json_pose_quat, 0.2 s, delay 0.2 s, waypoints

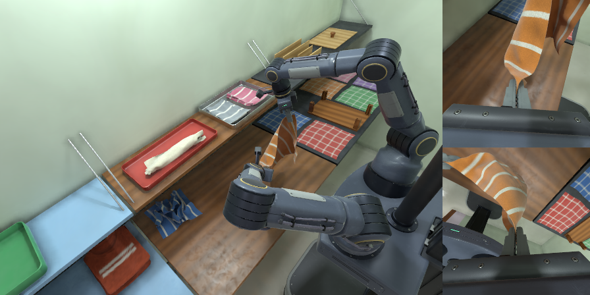R 459 -84 378, -23 -17 -96, 60 -80 0, 2. L 459 96 209, 28 -67 -69, -92 -38 -1, 2. Base. Camera 50 659 1013, 55 -48 -69, -72 -69 -10
{"right": {"position": [0.459, -0.084, 0.378], "rotation": [0.045, 0.939, 0.312, -0.139], "gripper": 0.002}, "left": {"position": [0.459, 0.096, 0.209], "rotation": [0.217, 0.763, -0.512, 0.329], "gripper": 0.002}, "base": [0.000, 0.000, 0.000]}

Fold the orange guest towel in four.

{"right": {"position": [0.466, -0.092, 0.359], "rotation": [0.042, 0.893, 0.440, -0.088], "gripper": 0.000}, "left": {"position": [0.463, 0.119, 0.226], "rotation": [0.171, 0.758, -0.573, 0.261], "gripper": 0.000}, "base": [0.000, 0.001, 0.000]}
